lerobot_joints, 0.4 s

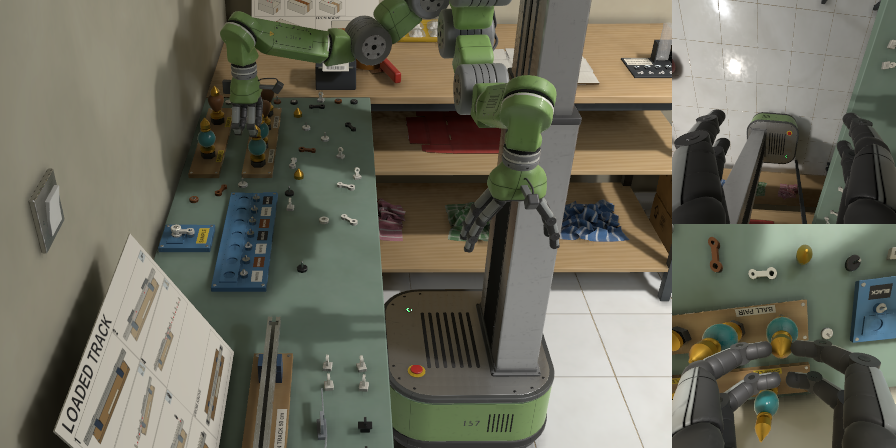R joints -18 24 18 65 129 136 62, 567 -41 101, 0 0 -100, 9 100 0, 17, tips 18 -19 131, 18 15 131, -18 9 129, -18 -12 129. L joints 94 -31 92 56 111 158 -159, 54 566 209, 0 0 -100, 100 7 0, 126, tips 18 74 147, 18 -74 147, -18 -74 147, -18 74 147. Torso joints 747. Base. Camera 348 1728 1016, 0 -83 -56, -100 0 -1
{"right_j1.pos": -17.6, "right_j2.pos": 24.2, "right_j3.pos": 17.7, "right_j4.pos": 65.1, "right_j5.pos": 129.0, "right_j6.pos": 136.3, "right_j7.pos": 61.8, "right_grip.pos": 14, "right_thumb_x.pos": 18.1, "right_thumb_y.pos": -18.7, "right_thumb_z.pos": 130.6, "right_index_x.pos": 18.4, "right_index_y.pos": 14.6, "right_index_z.pos": 130.7, "right_middle_x.pos": -18.4, "right_middle_y.pos": 9.1, "right_middle_z.pos": 128.6, "right_ring_x.pos": -18.4, "right_ring_y.pos": -11.7, "right_ring_z.pos": 128.9, "left_j1.pos": 94.4, "left_j2.pos": -30.7, "left_j3.pos": 91.6, "left_j4.pos": 55.5, "left_j5.pos": 111.5, "left_j6.pos": 158.0, "left_j7.pos": -159.2, "left_grip.pos": 100, "left_thumb_x.pos": 18.4, "left_thumb_y.pos": 74.0, "left_thumb_z.pos": 146.6, "left_index_x.pos": 18.4, "left_index_y.pos": -74.1, "left_index_z.pos": 146.5, "left_middle_x.pos": -18.4, "left_middle_y.pos": -74.1, "left_middle_z.pos": 146.5, "left_ring_x.pos": -18.4, "left_ring_y.pos": 74.1, "left_ring_z.pos": 146.5, "t1.pos": 746.5, "forward.pos": 0.0, "left.pos": 0.0, "turn_left.pos": 0.0}

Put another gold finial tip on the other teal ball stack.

{"right_j1.pos": -16.4, "right_j2.pos": 23.5, "right_j3.pos": 13.5, "right_j4.pos": 72.3, "right_j5.pos": 126.0, "right_j6.pos": 140.3, "right_j7.pos": 114.6, "right_grip.pos": 2, "right_thumb_x.pos": 18.0, "right_thumb_y.pos": -13.7, "right_thumb_z.pos": 128.5, "right_index_x.pos": 18.4, "right_index_y.pos": 6.6, "right_index_z.pos": 127.5, "right_middle_x.pos": -18.4, "right_middle_y.pos": 7.1, "right_middle_z.pos": 127.6, "right_ring_x.pos": -18.4, "right_ring_y.pos": -10.0, "right_ring_z.pos": 127.9, "left_j1.pos": 94.4, "left_j2.pos": -30.7, "left_j3.pos": 91.7, "left_j4.pos": 55.5, "left_j5.pos": 111.5, "left_j6.pos": 158.0, "left_j7.pos": -159.3, "left_grip.pos": 100, "left_thumb_x.pos": 18.4, "left_thumb_y.pos": 74.0, "left_thumb_z.pos": 146.6, "left_index_x.pos": 18.4, "left_index_y.pos": -74.1, "left_index_z.pos": 146.5, "left_middle_x.pos": -18.4, "left_middle_y.pos": -74.1, "left_middle_z.pos": 146.5, "left_ring_x.pos": -18.4, "left_ring_y.pos": 74.1, "left_ring_z.pos": 146.5, "t1.pos": 746.5, "forward.pos": 0.0, "left.pos": 0.1, "turn_left.pos": 0.0}
